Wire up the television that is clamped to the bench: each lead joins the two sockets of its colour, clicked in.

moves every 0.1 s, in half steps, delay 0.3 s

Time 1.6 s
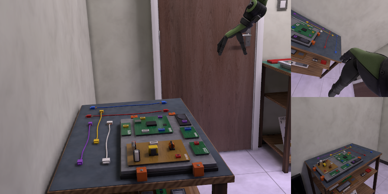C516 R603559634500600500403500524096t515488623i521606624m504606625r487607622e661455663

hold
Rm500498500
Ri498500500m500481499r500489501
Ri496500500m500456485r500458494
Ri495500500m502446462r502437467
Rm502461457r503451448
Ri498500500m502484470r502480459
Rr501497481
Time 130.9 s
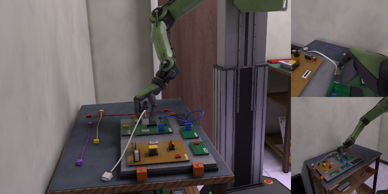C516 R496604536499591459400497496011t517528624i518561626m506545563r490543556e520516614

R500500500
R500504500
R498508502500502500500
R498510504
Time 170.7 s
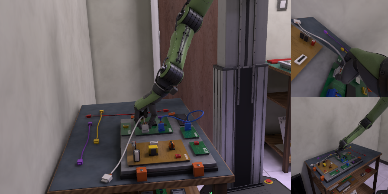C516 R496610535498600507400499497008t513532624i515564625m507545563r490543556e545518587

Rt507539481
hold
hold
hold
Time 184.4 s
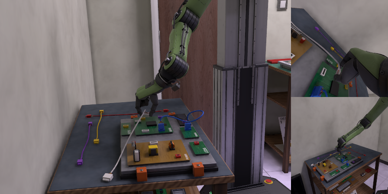C516 R496600540490598519401490501010t517529624i515563626m506545563r490543556e539517597

R496524496454496481500
R494520495464504482500
R496514496476506485500
R498508498487504492500
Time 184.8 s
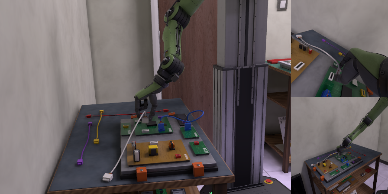C516 R496603538495599485400494494010t517528624i516563626m506545563r490543556e535515606

R500502500494502497500
hold
hold
R500500500500498500500
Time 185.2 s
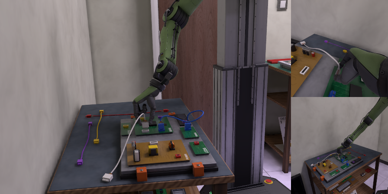C516 R495606536505594466400504497010t517528624i516563626m506545563r490543556e534514609

R498502498500492500500
R496504498500484500500t500516496
R496506498
R498506500502494500500
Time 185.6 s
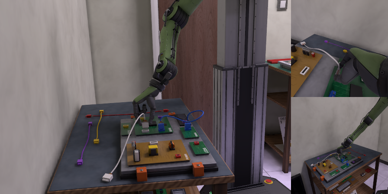C516 R495607536505594465400504495010t517528624i516563626m506545563r490543556e534514609

R502506500
R500504500
R500504500500498500500
R500504500500496500500
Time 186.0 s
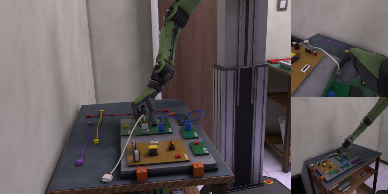C516 R495608536507594466401504489011t516528624i516562625m506545563r490543556e534514609

R500504502500502500500
R502504502502510500500
R502504500502506500500
R500506500500498500500
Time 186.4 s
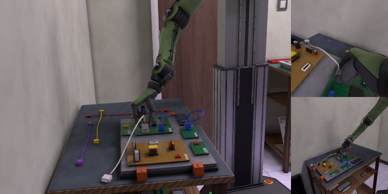C516 R495608536507594466401504488011t516528624i516562625m506545563r490543556e535515608

hold
R500504502
hold
hold
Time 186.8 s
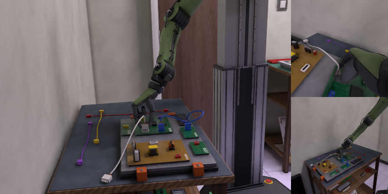C516 R495608536507594466401504489011t516528624i516562625m506545563r490543556e535515608

hold
R500504502502500500500
R500504504504500500500
R502504504506500503500
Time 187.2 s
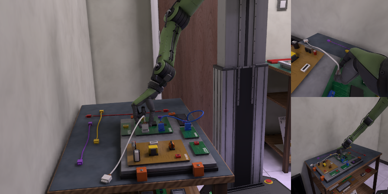C516 R495608536507594466401504489011t516528624i516562625m506545563r490543556e535515608

R501504506509500505500
R504504504515502508500
R504504502519502508500
R504504500523502509500
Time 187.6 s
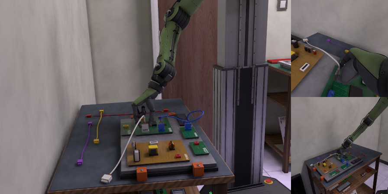C516 R495608536506595469401503489011t516528624i516562625m506545563r490543556e535515608

R504504500525502509500
R502504500523502507500
R502502500520500504500
R502502500514500504500
